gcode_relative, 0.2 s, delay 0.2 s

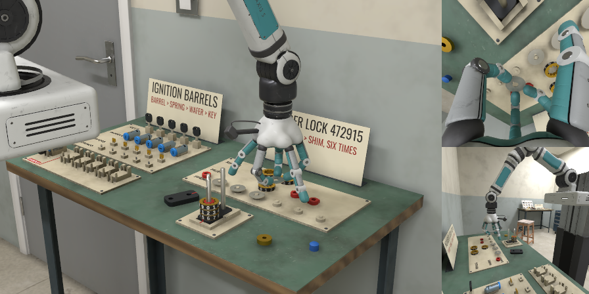R 610 -18 59, 0 0 -100, 99 11 0, 29, tips 0 -23 132, 100 -33 139, 13 18 132, -13 18 132, -101 -33 139. Base. Camera -225 -894 593, 58 74 -35, 78 -62 -1

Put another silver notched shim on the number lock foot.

G91 G1 X-31.1 Y7.6 Z25.1 A0.3 B0.2 C0.8 S14.3
M100 (index) -1.2 1.1 1.4
M100 (middle) 0.2 -1.7 -1.2
M100 (ring) 0.2 -1.3 -0.7
M100 (little) 1.1 0.7 1.5
